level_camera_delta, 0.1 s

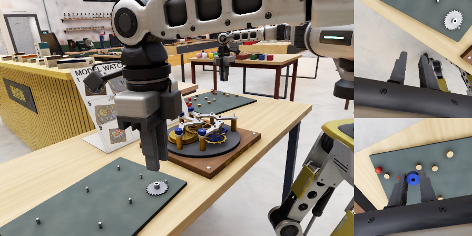R 236 266 1249, 0 100 0, 60 0 -80, 21. L -47 196 334, 0 100 0, 39 0 92, 22. Base. Camera 363, -3 36 93, 100 7 0

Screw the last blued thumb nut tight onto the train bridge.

R497476477500496500479 L500501500500500500500 B500500500
